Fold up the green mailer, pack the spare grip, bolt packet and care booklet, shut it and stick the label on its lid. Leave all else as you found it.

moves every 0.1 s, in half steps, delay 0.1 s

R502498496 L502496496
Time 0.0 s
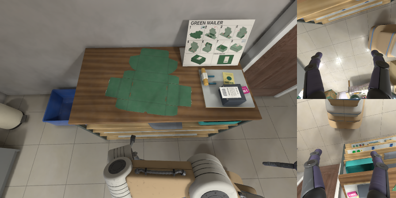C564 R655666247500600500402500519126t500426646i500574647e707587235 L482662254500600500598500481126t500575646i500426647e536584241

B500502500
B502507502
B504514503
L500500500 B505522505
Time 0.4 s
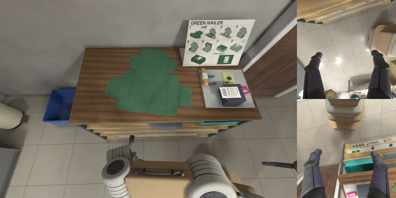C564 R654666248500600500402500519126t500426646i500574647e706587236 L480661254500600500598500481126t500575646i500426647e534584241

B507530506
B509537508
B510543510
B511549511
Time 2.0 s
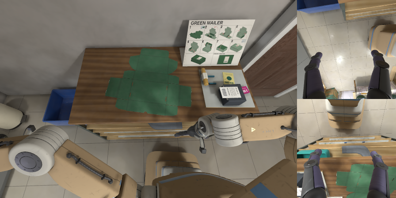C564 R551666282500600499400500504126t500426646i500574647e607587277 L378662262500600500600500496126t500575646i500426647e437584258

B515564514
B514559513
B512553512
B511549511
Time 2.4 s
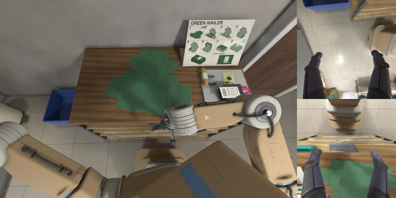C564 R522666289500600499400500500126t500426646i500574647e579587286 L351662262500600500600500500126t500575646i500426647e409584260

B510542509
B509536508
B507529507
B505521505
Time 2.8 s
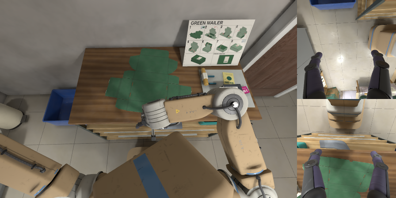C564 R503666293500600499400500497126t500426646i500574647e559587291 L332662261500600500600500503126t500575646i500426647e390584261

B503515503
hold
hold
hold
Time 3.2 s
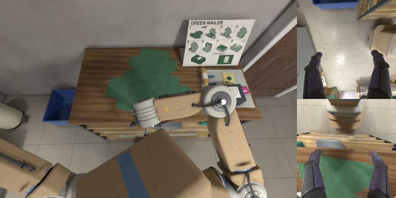C564 R498666293500600500400500496126t500426646i500574647e551587293 L327662261500600500600500504126t500575646i500426647e383583261

hold
hold
hold
hold
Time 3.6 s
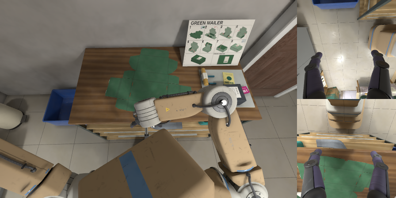C564 R498666293500600499400500496126t500426646i500574647e551587293 L327662261500600500600500504126t500575646i500426647e382584261

hold
R503496497 L503494497
R502484496e494500504 L503484497e499484493
R501468498e492486503 L503468497e500462489
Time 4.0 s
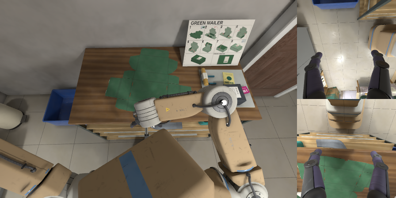C564 R498666293500600500400500497126t500426646i500574647e551587293 L327661261500600500600500504126t500575646i500426647e382584260

R503454497e495466498 L503452497e501448487
R503446497e494454493 L503444499e502446486
R503444497e495452491 L503444499e501448487
R502454496e494458495 L503452499e500454491
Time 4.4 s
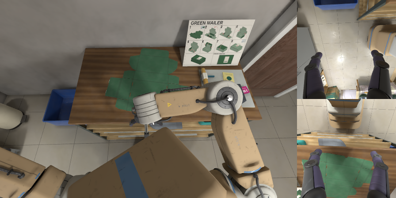C564 R498656293500600500400500497126t500426646i500574647e551581293 L327652261500600500600500503126t500575646i500426647e384573258

R503458499e495460496 L502458496e498458495
R503456499e495458496 L503456497e498456495
R503458497e495460496 L503456497e498456495
R503462497e495462498 L503460497e498458495
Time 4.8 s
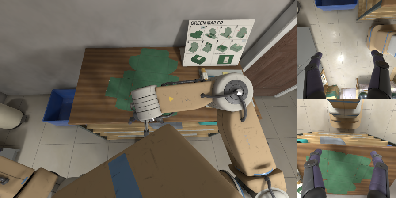C564 R498647293500600499400500496126t500426646i500574647e551572292 L327643261500600500600500503126t500575646i500426647e384563257

R503476497e494472499 L503472497e496468498
Re494488499 Le496484498
L503496499
hold
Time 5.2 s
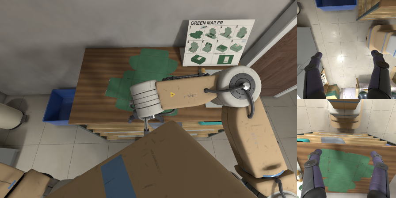C564 R498643293500600499400500497126t500426646i500574647e551566292 L328639261501600500600499503126t500575646i500426647e384556256

hold
hold
R515504516505500509500t500509500i500491500e530500511 L505498498506492496500t500491500i500510500
R531512538509502519500t500512500i500488500e568500524 L508500501512480492500t500488500i500512500
R551522558513504530500t500511500i500489500e611502531 L512502503520464485500t500489500i500511500
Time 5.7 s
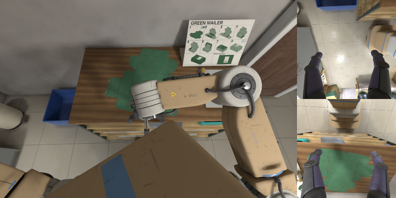C564 R499644295498600501400498497126t500428646i500572647e553566293 L327639261501600501600498505126t500572646i500428647e384556255

R564528573516506538500t500508499i500490499e639522532 L516504507529450480500t500492500i500511500
R567532579515506540500t500506500i500496500e647544525 L521510512537436473500t500494500i500511500
R569534584516506538500t500505500i500496500 L525516518542426464500t500495500i500511500
R569534586516508532500t500500501i500496501 L528522530542424455500t500494500i500504500
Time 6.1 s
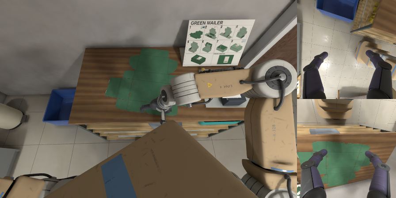C564 R509650310474596511403474499100t500441646i500558647e580570299 L330640264511597522591481536099t500559647i500444647e379555242

R567534585516508527500t500505502i500482501e609574492 L532528545539426447500t500493500i500504500
R566534587515508520500t500502500i500497500 L537532563535430441500t500493500i500503500
R568536588514508513500t500501499i500500499 L541534578532434435500t500498500i500511500
R566534587513510506500t500500499i500507499 L545532589526444433500i500502500
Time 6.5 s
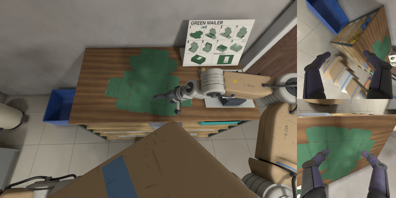C564 R522657328457588522410456500085t500445648i500547648e604584298 L337646274523579557548440564084t500551646i500450647e373562224

R562532585513510501500t500500499 L548528592519456434500t500499500
R562532585511508494500 L549522595513464438500
R564534586510508487500 L551518596509470441500t500498500
R562530585510508483500 L554512595507474446500
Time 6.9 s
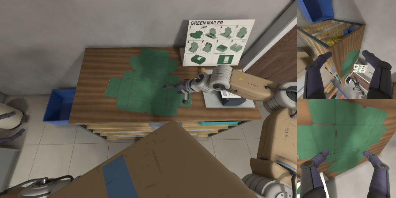C564 R536665347458585532411455502092t500445646i500554647e610592296 L347652294532556576491422561080t500550646i500453647e367578219

R559530584510506478500 L556508594503480449500
R559530584510506474500e445498524 L560504595498484451500
R555528578509506471500 L559504593496488454500
R542520563507504475500 L563502594494490455500
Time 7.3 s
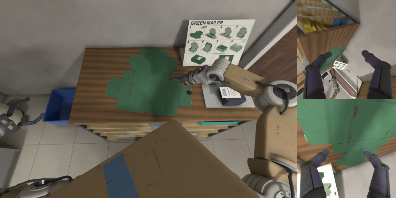C564 R549672365472588538405468503092t500445646i500554647e604593299 L358655315539541583454431556080t500549646i500452647e364589223

R527512538506504483500 L563500590492490459500
R514502517 L568496588489492462500
R505498502 L571496585487494466500
L571496585485494469500
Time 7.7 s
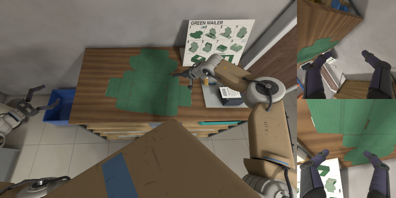C564 R555676375484589542402481505092t500445646i500554647e596594302 L371655335545533583431453555080t500549646i500452647e364601230

L574498584483494470500
L577500581481496474500
L583502579478496475500
L584502576477496479500
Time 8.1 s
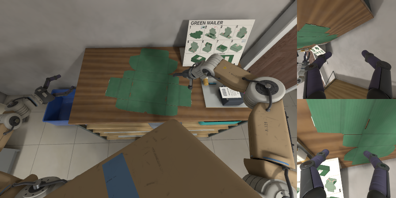C564 R555676375485589542402481505092t500445646i500554647e595594302 L386656353549531581421476557080t500549646i500452647e367613242

L585504574476494480500
L588506568474494484500
L591510565471492487500
L595514561469492490500
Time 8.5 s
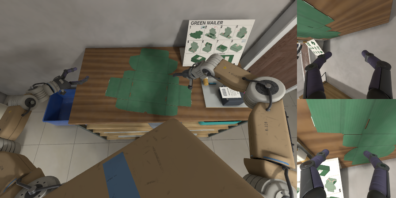C564 R555676375485589543402481505092t500445646i500554647e596594302 L404658369552537577418498557080t500549646i500452647e375618259

L596518555469490495500
L599524549468488499500
L599530543467486500500
L602536533466482507500
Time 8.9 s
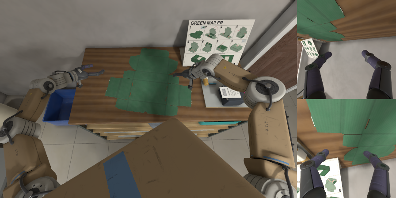C564 R555676375485589543402481505092t500445646i500554647e596594302 L423663382549551570414515550080t500549646i500452647e387619276

L603540525466480511500
L598542516468480516500
L586540508471480515500
L556526501482486511500
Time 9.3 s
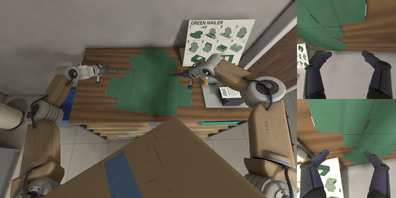C564 R555676375485589543402481505092t500445646i500554647e596594302 L444672388537570561408519534080t500549646i500452647e406616290

L530512496490492507500
L507504494
hold
L500496496500500500500
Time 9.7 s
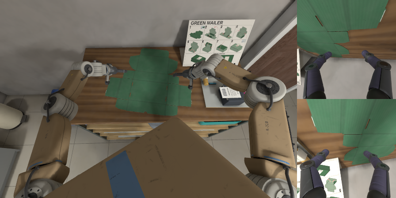C564 R555676375484589543402481505092t500445646i500554647e596594302 L451677389529577557405517526080t500549646i500452647e418614295

hold
hold
hold
hold
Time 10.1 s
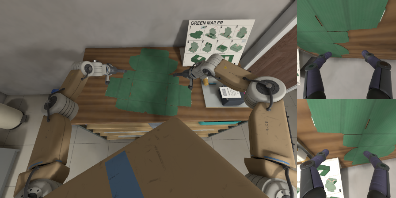C564 R555676375484589543402481505092t500445646i500554647e596594302 L452677389529577557405517526080t500549646i500452647e418614295

L501496492
R501496494 L500494489
hold
hold
hold
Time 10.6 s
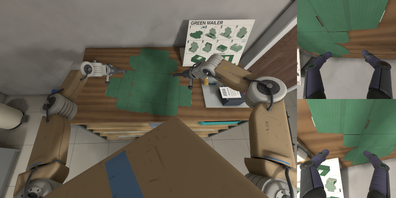C564 R555676375484589543402481505092t500445646i500554647e596594302 L452676388529577557405517526080t500549646i500452647e417615295

R501520498 L500520496
R500544500498498499500 L500544496
R498560499 L500560496
R498562499 L500564496
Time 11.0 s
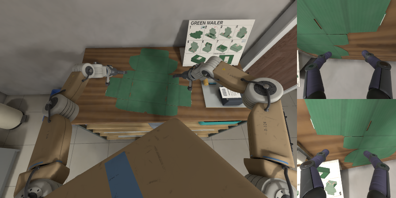C564 R555680375484589542402481504092t500445646i500554647e595597302 L451681388529577557405517526080t500549646i500452647e419616295

R501554498 L500554496
R501542498 L499540493501498503500e558510509
R502522496 L501518492e540504505
L500504489e521502503
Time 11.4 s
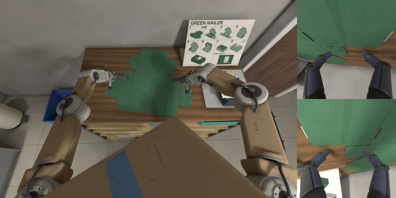C564 R555692376484590541402481504092t500445646i500554647e591605303 L451693389529577557405517526080t500549646i500452647e429620296

Le513502501
hold
hold
R498502484499498502500 L513516466494500495500t500501500
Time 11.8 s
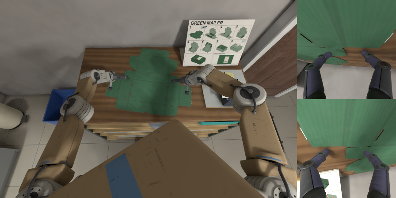C564 R555693376485590542402482504092t500446646i500554647e591605303 L451693389527577558404515525079t500548646i500452647e432620296

R498502471 L503506455493498497500e423554467
R497500459499496502500t500500501 L491504443492498499500e423558461
R496500446499494502500 L486502430490494498500t500497500
R498500431499494502500 L492502411486492496500
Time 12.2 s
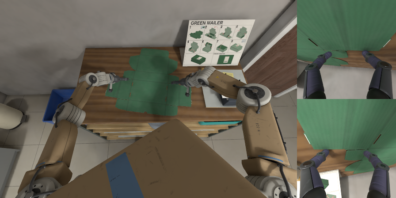C564 R555693371485589542402482502092t500445646i500554647e595604302 L452693384526578557404515524080t500549646i500452647e419628291

R498502422499492502500 L492502396486492496500
R495502423498492504500 L494502396486492498500
R495502423497492503500 L493502398484492497500
R496502421497492503500e533496484 L493502398484492497500
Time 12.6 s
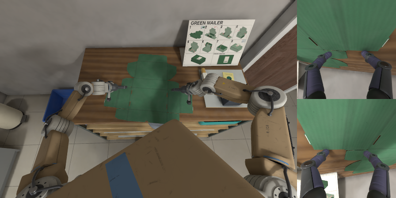C564 R554693358482589542402482496092t500445647i500554647e605603299 L450693365523582552403516518079t500548646i500452647e406636281

R497502424497492503500e531494485 L493502398486492498500
R497502424498492504500 L493502398485492500500
R496502430499494502500t500500499 L494502403485492500500t500501501e472498479
R497502435497494501500 L494502407485492500500e465482484
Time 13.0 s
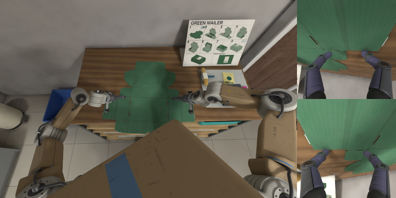C564 R554693343480589540402482491092t500445647i500554647e612602296 L449693345521586546402518511078t500547646i500452647e399640273

R497502457 L496502432t500502501e471480491
R500500480 L497502457492498499500e481486498
R500492496 L497496481t500503500e491488505
R498480499498500504500 L497488492e492482507
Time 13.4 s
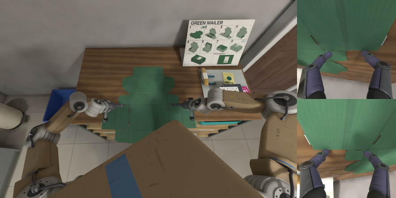C564 R553693335479589540402482488092t500446645i500554647e614602294 L449693332519589542402518506078t500547646i500452647e394636271

R491458500494506508500 L496466498498498495500e487466514
R481442498487514514500 L497446497499500493500e479448517
R466454487477524522500 L496452476494502484500t500499500e460448495
R452472476468532532500 L494468455490504474500e446464464
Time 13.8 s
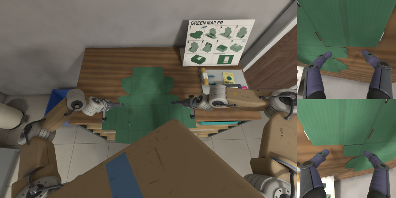C564 R551686335476590536403477493092t500445646i500554647e615598294 L448687331521589540402521506081t500550646i500452647e391630274

R444484468463538538500 L493480442490504469500e441484440
R443486465462540540500 L491484437489504466500
R445486466463538538500 L494486436489504466500
R445488466462540540500 L494488436489504466500
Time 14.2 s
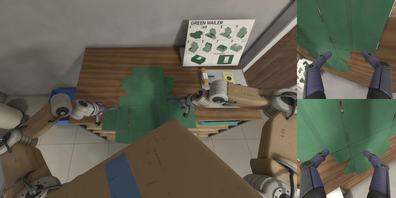C564 R540682329461589522414456526092t500445646i500554647e615600294 L447683321539586533408540505080t500549646i500452647e380625263

R447490467462540540500 L493488438489504466500
R451492467464536536500 L492486439489506466500
R463498475466532531500 L493486438490506465500
R477504483469528525500 L494488436490504465500
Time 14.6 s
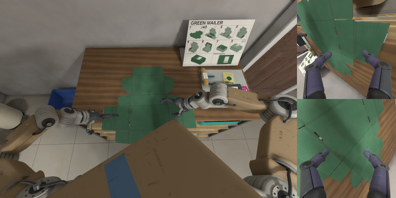C564 R528680322443581512440448560092t500445646i500554647e617607292 L447680308559576525420560504080t500549646i500452647e371621248

R490510489469524519500 L496488437489504466500
R495516491470522517500 L495488438489504466500
R497518492471520515500 L493490438487504466500
R497518492471520515500e501522492 L493494438488502464500
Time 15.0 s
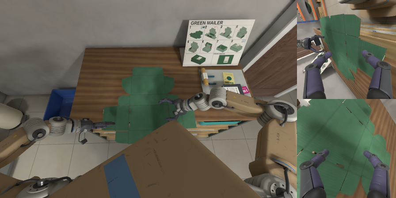C564 R524682320433574506460457581092t500445646i500554647e618613290 L446677295577562518437578500080t500549646i500452647e366613237

R497516492469522515500 L494506449486500463500
R495516491469522515500 L492518464484496462500
R495518491471522515500 L493530477480494462500
R497516492471522515500 L491538485479492464500
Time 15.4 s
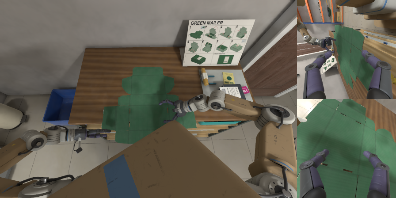C564 R523686318426567502478473594092t500445646i500554647e619618288 L444678285590541513460591492080t500549646i500452647e365612232

R495518491470522517500 L492542490479490464500
R491518491471520515500 L492540490480488467500
R479518493477516512500 L493540490480488467500
R468516492486510507500 L497538492480490467500
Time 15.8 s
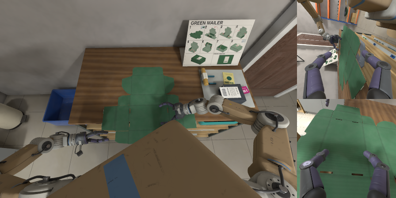C564 R521690317419559500495493600092t500445646i500554647e619625285 L442686282597518515486596475080t500549646i500452647e369625232

R461516493494506504500 L516532494484492473500
R460514495 L539520496489494482500
R461510498499502502500 L555508499
R461510498e467512516 L564500500
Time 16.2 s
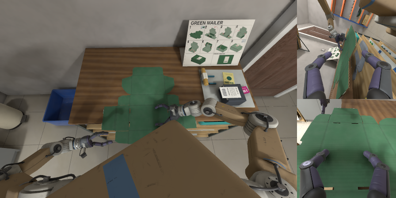C564 R513693316417556500500500600092t500445646i500554647e614630286 L445693282598501520506593464080t500549646i500452647e376637233

R460512497 L565496501500500500500
R460512497 L564496500
R462512496 L564496498
R463516494t500500501 L564496500
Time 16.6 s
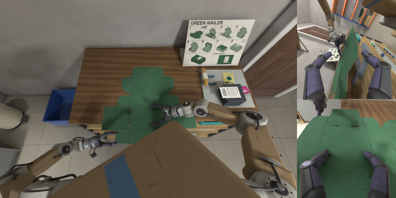C564 R505695316417555501500500600093t500445645i500555647e607633288 L458693282598500520508593463080t500549646i500452647e379642232

R461522493t500501501 L563494502
R463526494t500502501i500498500 L560490503
R475526493i500497501 L539466502
Rt500505501i500496501 L515438505
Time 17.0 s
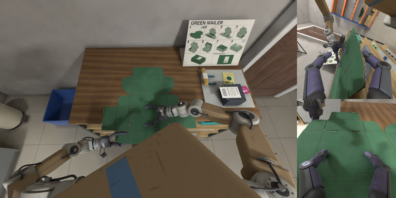C564 R498695316416554500500500600098t500442645i500557646e601635290 L471692282598500520508593463080t500549646i500452647e383647232

Ri500495502 L501424518
Rt500506502 L499426532
Ri500494502 L498436548t500494500
Rt500504502 L499450561t500491500
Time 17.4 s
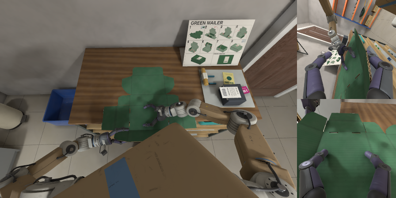C564 R496695316416554500500500600097t500443645i500557646e600635290 L473680286598501520507593463087t500556646i500452647e379642231

Rt500502500i500495501 L498466563t500490500
L497478556t500489500
Rt500502500 L496484538498500499500t500489500
L494486519495500502500t500489501
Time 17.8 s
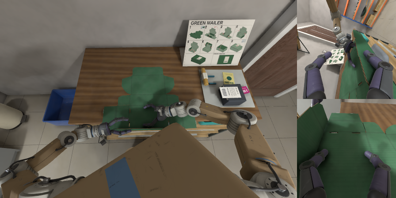C564 R496695316416554500500500600097t500442645i500556646e600635290 L473672297598500520507592463083t500552645i500452647e380642237

L484476515480502504500
R500526491 L475464517466506507500t500494500
L474462519464506506500
L477468516471504506500t500499500
